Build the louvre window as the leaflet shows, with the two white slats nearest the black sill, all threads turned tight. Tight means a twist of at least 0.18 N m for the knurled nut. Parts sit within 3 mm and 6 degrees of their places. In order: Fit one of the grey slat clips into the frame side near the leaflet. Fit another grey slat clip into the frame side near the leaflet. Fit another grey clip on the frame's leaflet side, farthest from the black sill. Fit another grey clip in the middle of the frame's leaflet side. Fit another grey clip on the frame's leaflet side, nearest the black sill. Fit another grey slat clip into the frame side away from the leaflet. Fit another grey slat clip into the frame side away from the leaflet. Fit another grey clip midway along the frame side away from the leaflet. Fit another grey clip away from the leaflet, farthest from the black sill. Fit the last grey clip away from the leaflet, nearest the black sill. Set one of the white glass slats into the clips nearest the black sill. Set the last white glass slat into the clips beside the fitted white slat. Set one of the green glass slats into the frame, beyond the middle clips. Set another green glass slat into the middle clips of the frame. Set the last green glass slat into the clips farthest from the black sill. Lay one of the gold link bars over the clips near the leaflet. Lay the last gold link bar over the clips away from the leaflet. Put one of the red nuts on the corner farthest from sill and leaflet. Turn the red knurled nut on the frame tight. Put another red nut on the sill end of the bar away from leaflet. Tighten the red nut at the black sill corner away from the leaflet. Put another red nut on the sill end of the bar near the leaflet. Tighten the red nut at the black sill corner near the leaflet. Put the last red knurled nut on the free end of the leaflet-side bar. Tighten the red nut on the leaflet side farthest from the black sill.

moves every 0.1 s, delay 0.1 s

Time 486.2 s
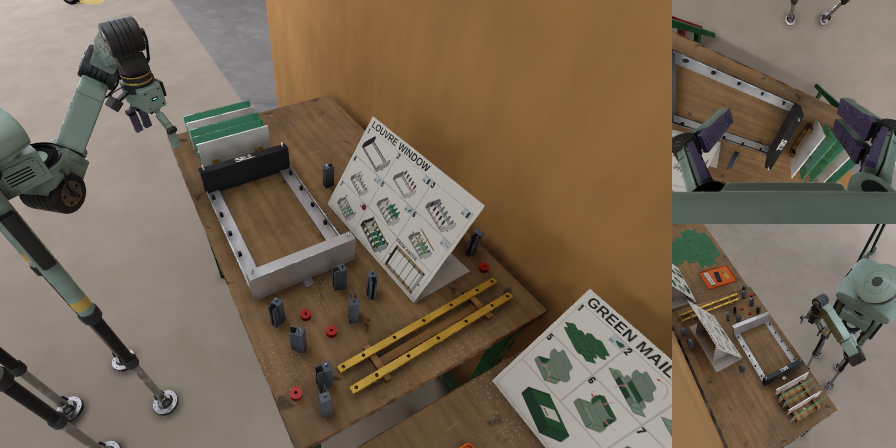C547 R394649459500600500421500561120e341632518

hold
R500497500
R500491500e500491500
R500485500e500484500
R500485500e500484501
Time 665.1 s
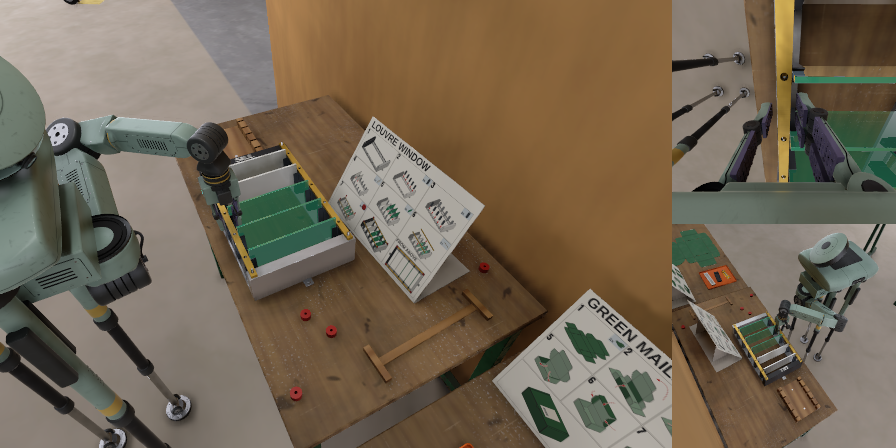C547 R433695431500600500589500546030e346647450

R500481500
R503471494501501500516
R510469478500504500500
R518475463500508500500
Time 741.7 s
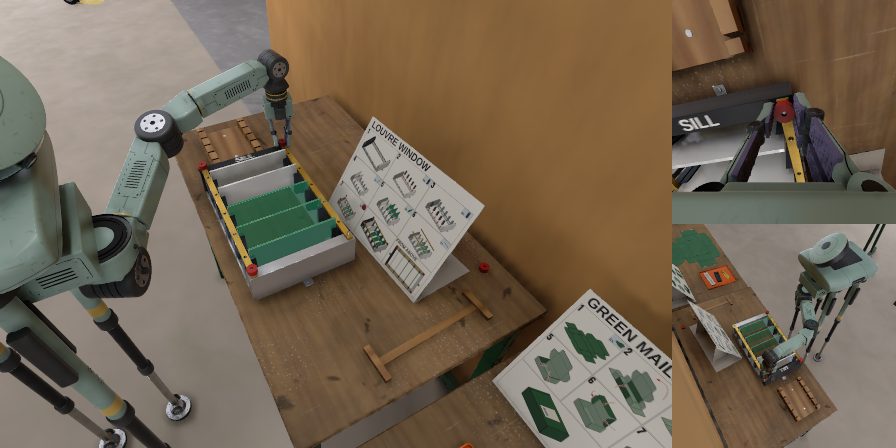C547 R460692520500600500599500516024e394649461

R500500499499561500500
R499500499500560500500
R499500499500562500500
R499500499499561500500
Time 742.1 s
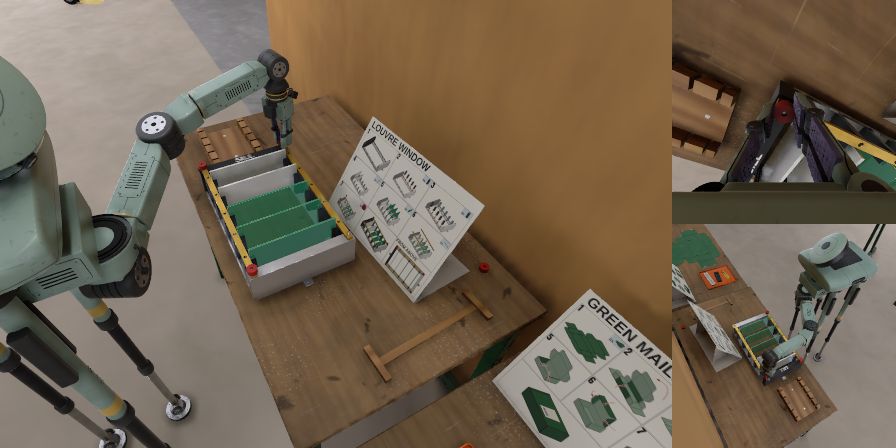C547 R461692520500600500575500434024e394650462

R499500499499561500500
R499500499500561500500
R499500499500561500500
R499499499500561501500
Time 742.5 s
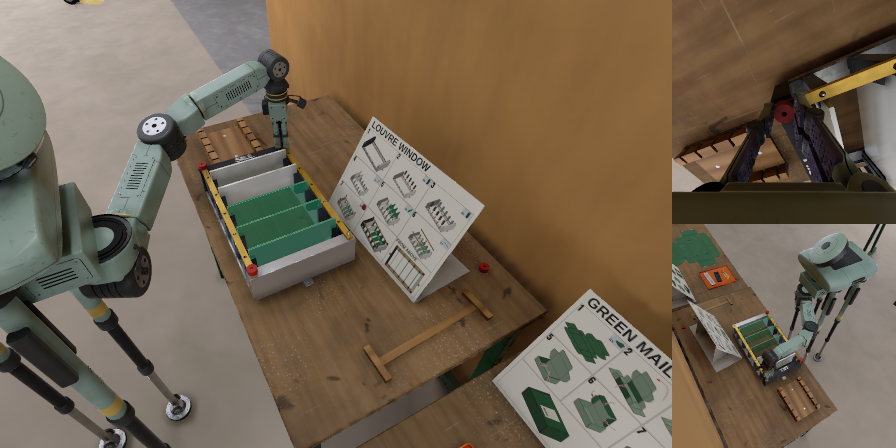C547 R461692520500600500495500400024e394651462

R499499499500560501500
R499499499500561500500
R499499500500561500500
R499499500500562500500
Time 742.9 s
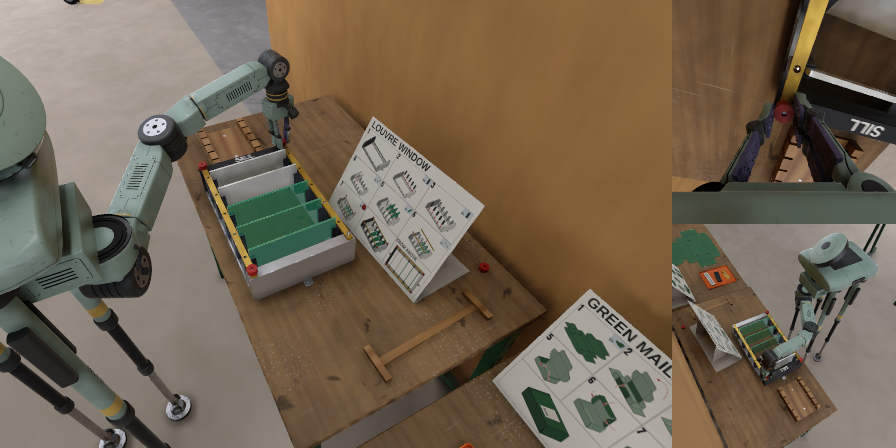C547 R461692520500600500420500439024e394652462

R499499500500561500500
R499499500500560500500
R499499500500562500500
R499499500500556500510
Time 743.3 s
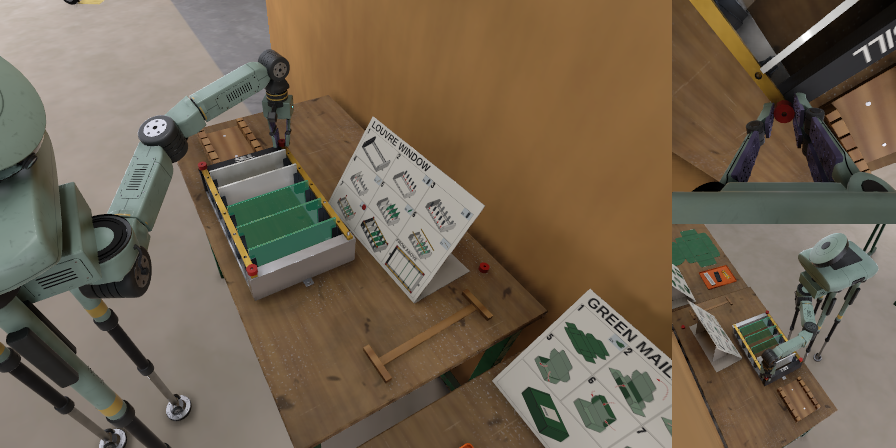C547 R461692520500600500403500524024e394653463

R499499500500536500500
R500500500500509500500
R501501500500478500500
R501500500500454500500
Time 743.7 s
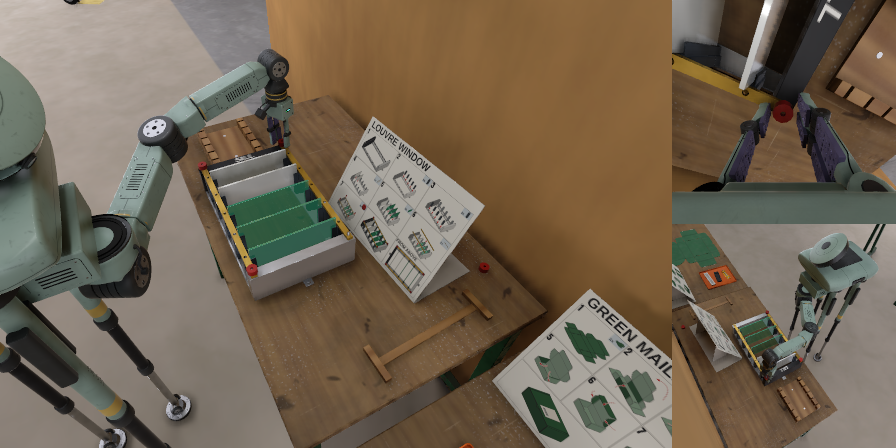C547 R460692520500600500418500558034e394654463

R500499500500443500500
R500500500500441500500
R500500500500441500500
R500500500500441500500
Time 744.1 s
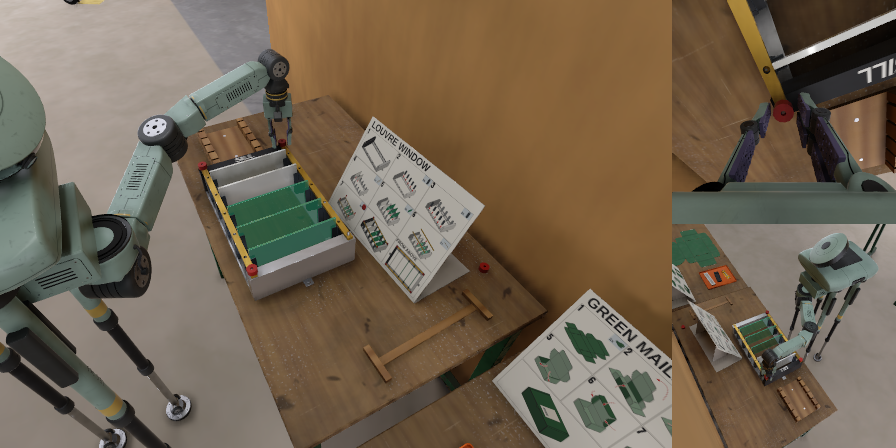C547 R460692520500600500402500480034e394653463

R500500500500440500500
R500500500500441500500
R500500500500440500500
R500500500500441500500e500501501
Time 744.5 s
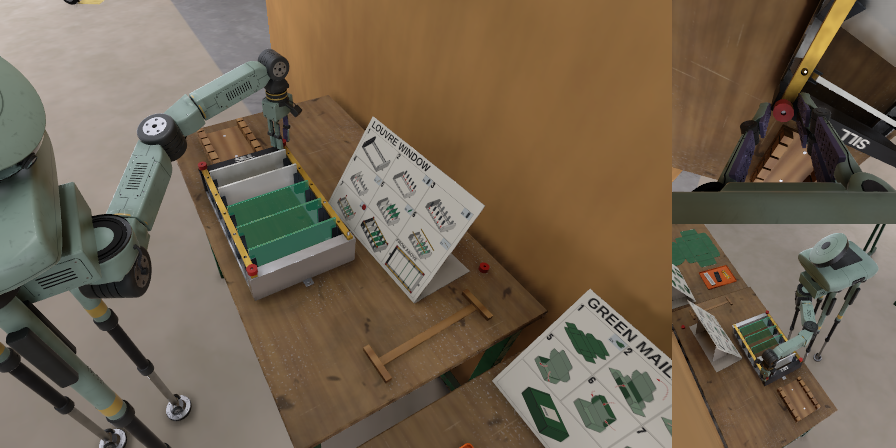C547 R460692520500600500452500412034e394652462

R500500500500441500500
R500501500500440500500
R500500500500441500500
R500500500500444500466
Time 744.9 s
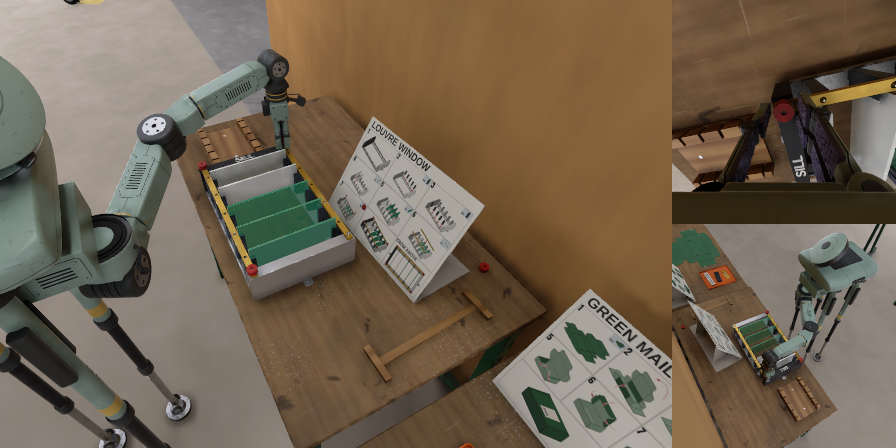C547 R460692520500600500535500406034e394652462

R500500500500465500500
R499500500500491500500
R499499500500523500500
R500499500500547500500
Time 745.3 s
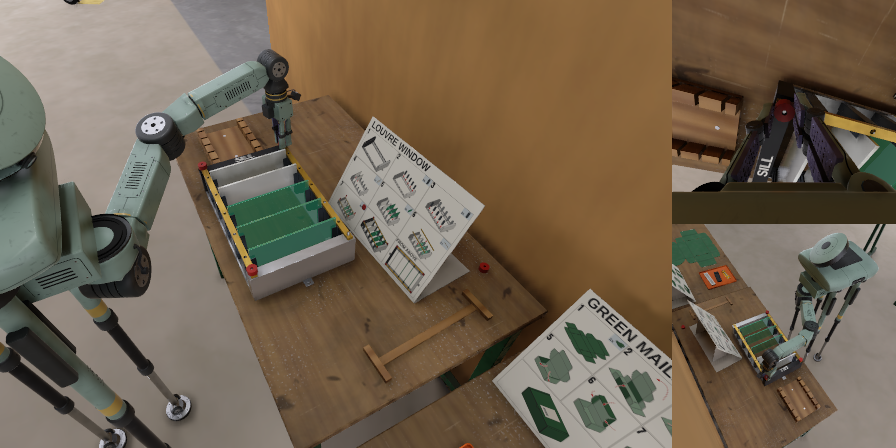C547 R460692520500600500566500425025e394651462

R500499499500558500500
R500499499500559500500
R500499499500559500500
R500499499500561500500
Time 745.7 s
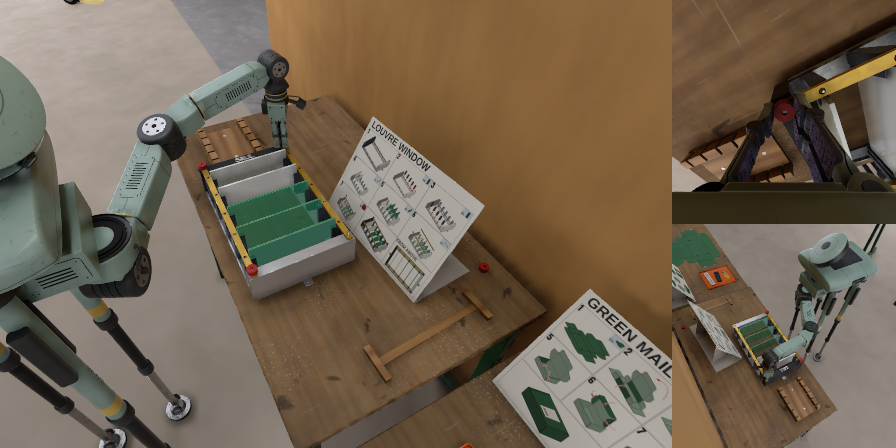C547 R460692520500600500491500400024e394652462

R500499499500561500500
R500499499500560500500
R500499499500560500500
R499499499500557500500
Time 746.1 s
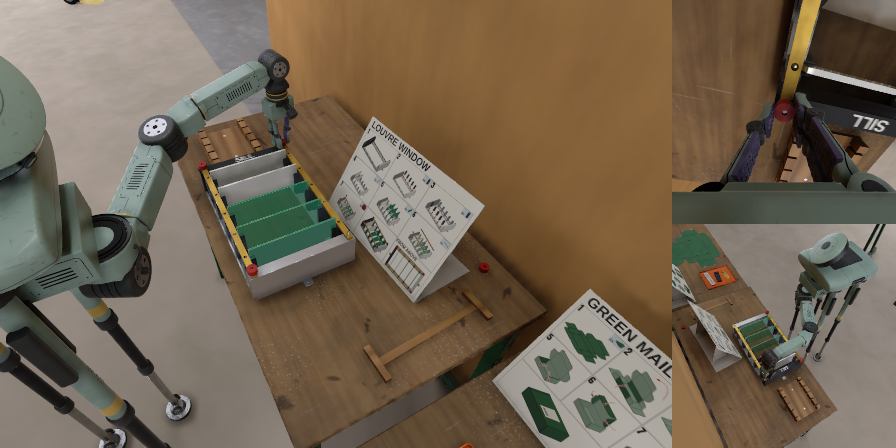C547 R461692520500600500417500444024e394653463

R499499499500548500500
R499499499500538500500
R499499499500533500500
R499499499500529500500
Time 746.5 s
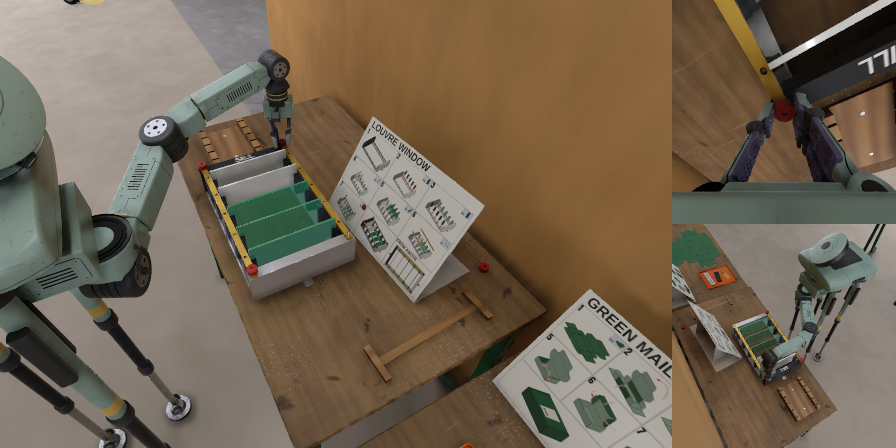C547 R461693520500600500400500505024e394653463

R499499499500519500500
hold
hold
hold
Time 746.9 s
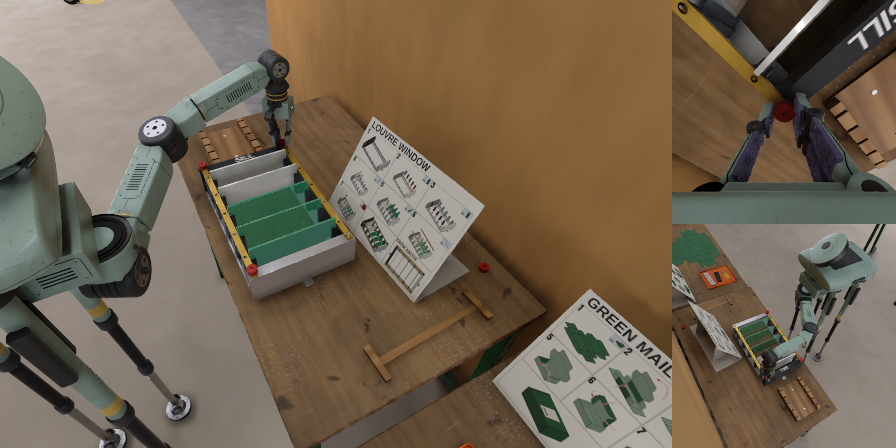C547 R461693520500600500404500527024e394654463

R499499500500501501514
hold
hold
hold
hold
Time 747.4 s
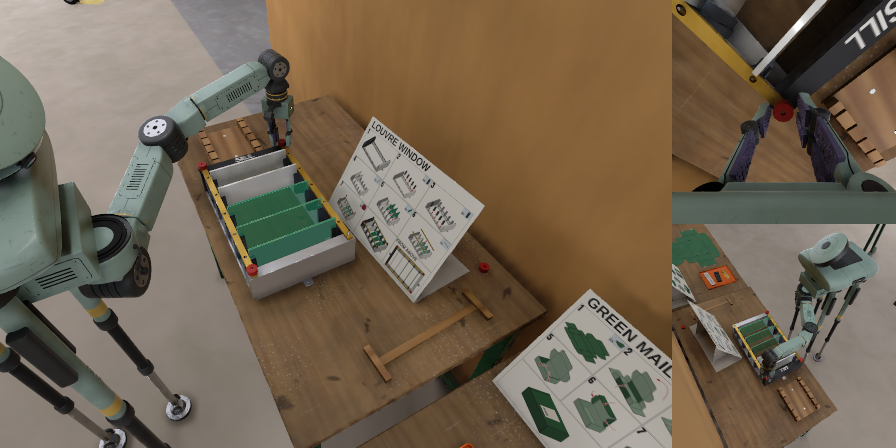C547 R460692520499600500404499528037e394653463

hold
hold
R500499500
R500492499
R501479498
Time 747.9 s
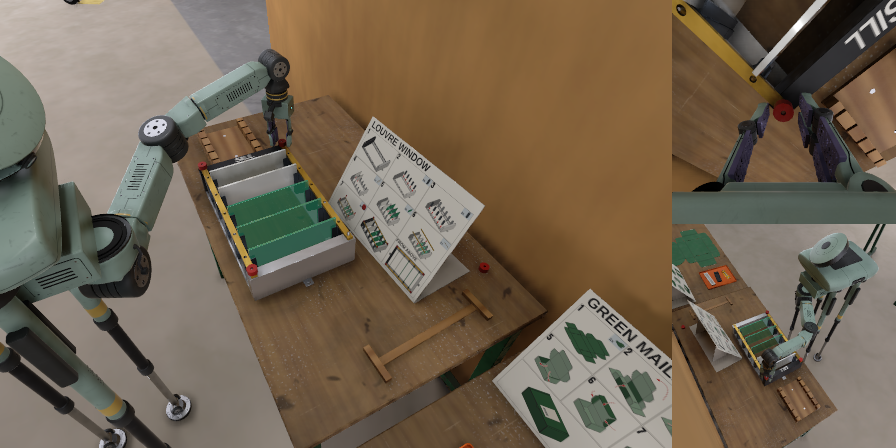C547 R460692520499600500404499528038e395653463

R505472486501498500508
R513477465501496500500
R519486449502494500500
R522494441502493500500
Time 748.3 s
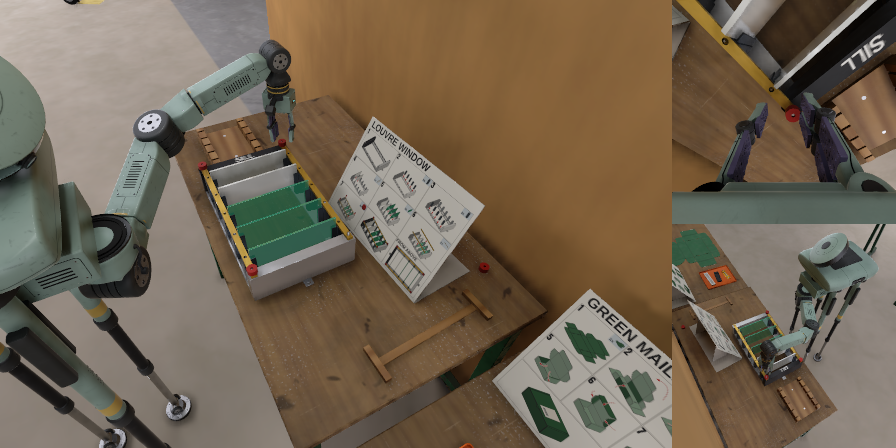C547 R464682510499600502403499524045e394649461

R522499440502493500500
R523500437501492500500
R523500439501492500500
R524500437501493500500
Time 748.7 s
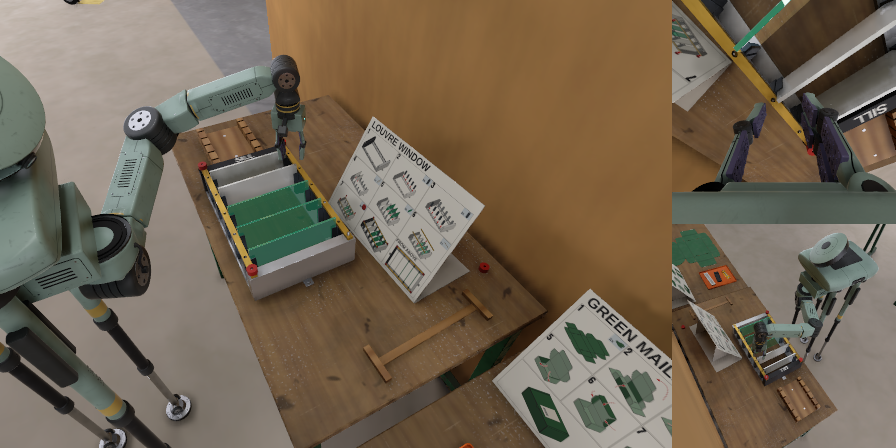C547 R473681485499600506401498513046e389646461

R523501438501493500500
R523501439501493500500
R522500441501493499500
R521500445501493499500
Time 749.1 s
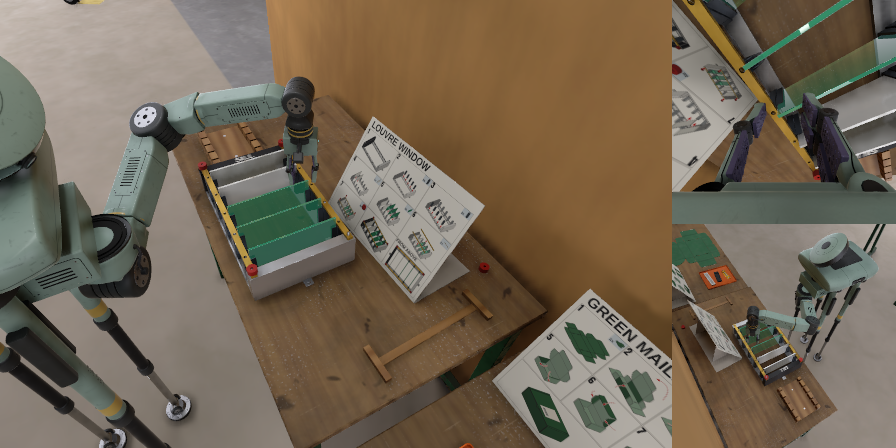C547 R482682459498600509400498503046e395642459

R518500451501494500500
R514501462501496500500
R509501477500498500500
R504500490
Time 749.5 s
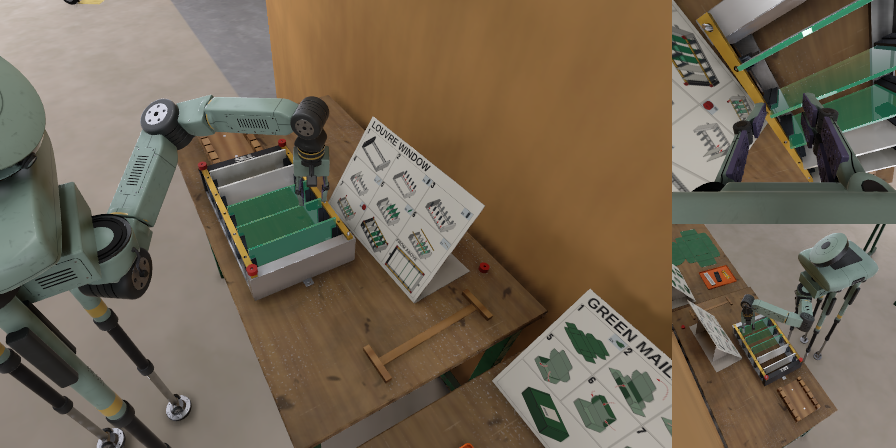C547 R489682441498599511400498496046e403638456

hold
R500500500
hold
B500499500
B501496500
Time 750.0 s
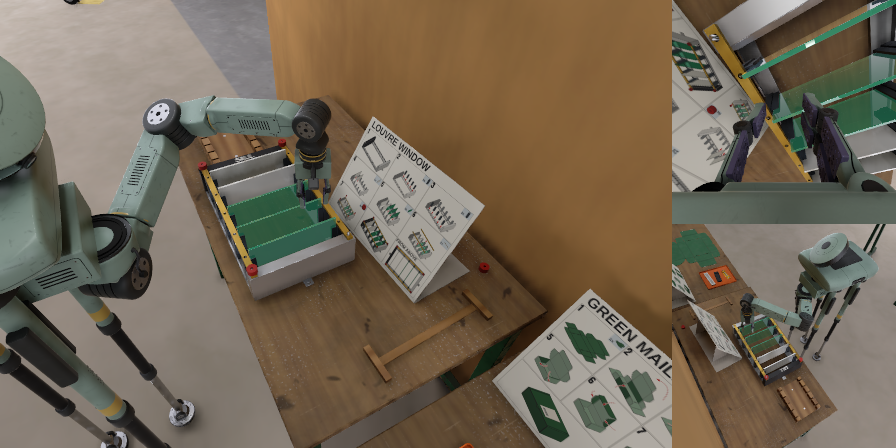C547 R489682439498599510400498495046e405638456

B503492500
B504487500
B505482500
B506477500
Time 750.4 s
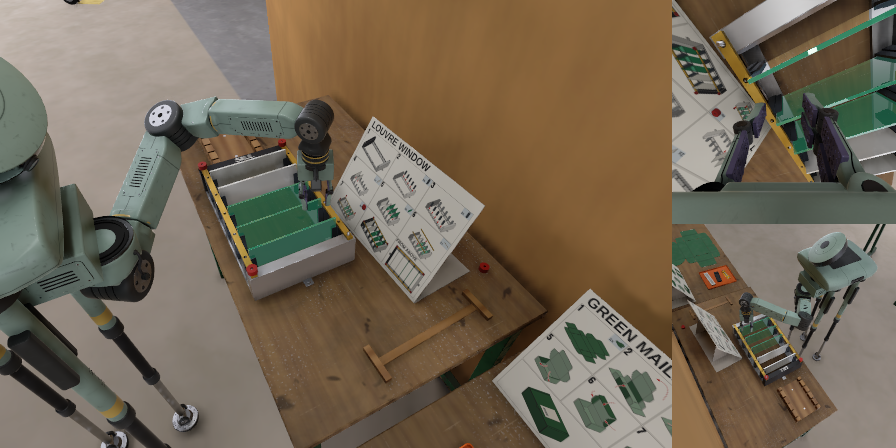C547 R492682437498599510400499495046e407638454

B508473500
B509470500
B510468500
B511464500
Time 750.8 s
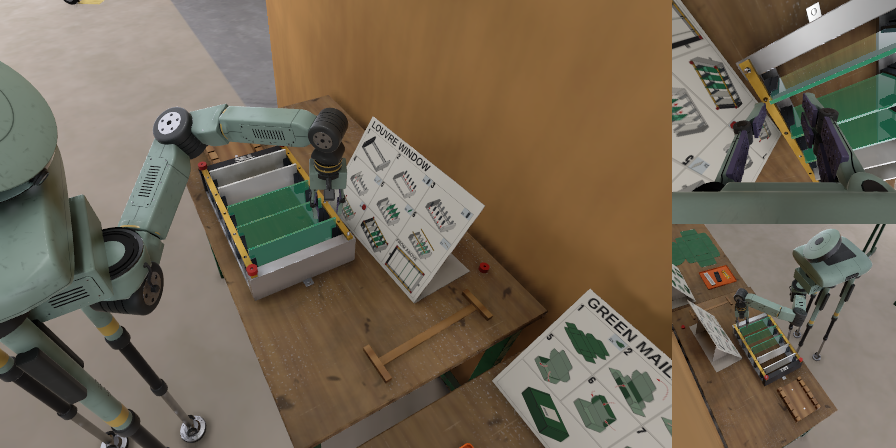C547 R499682429498599510400498495046e415638446

B512461500
B512460500
B512458500
B513457500
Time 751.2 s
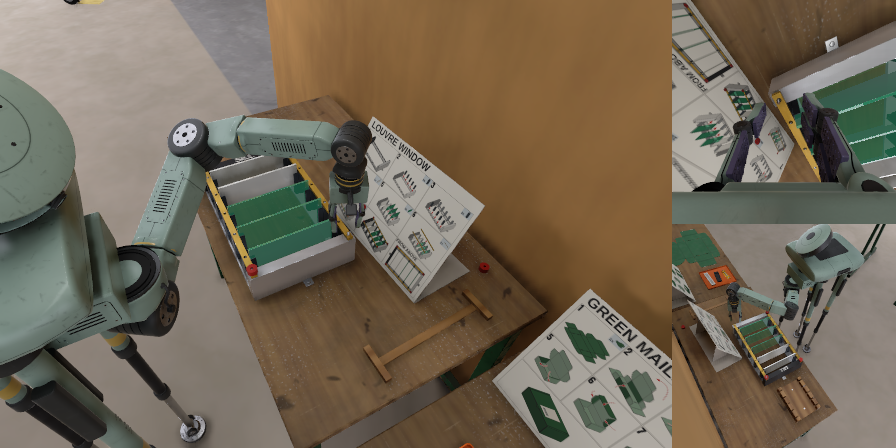C547 R511682417498599510400498495046e427638433

B513455500
B513455500
B513455500
B514455500
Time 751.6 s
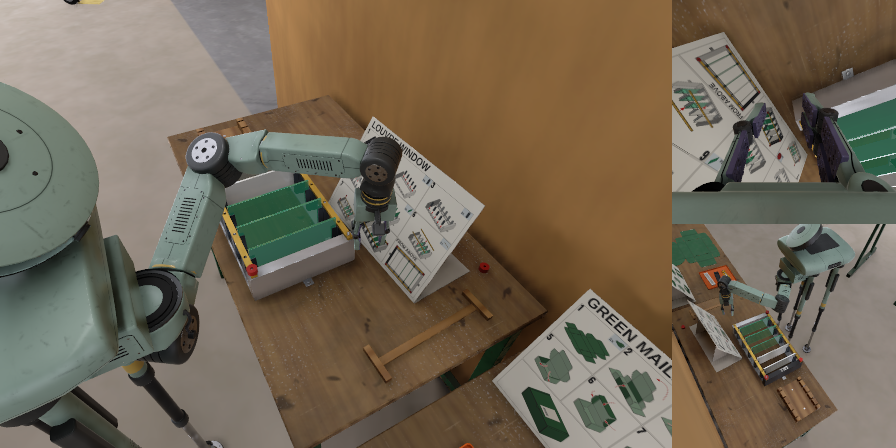C547 R525682403498599510400498495046e440638419

B513458500
B512458500
B511460500
B511462500
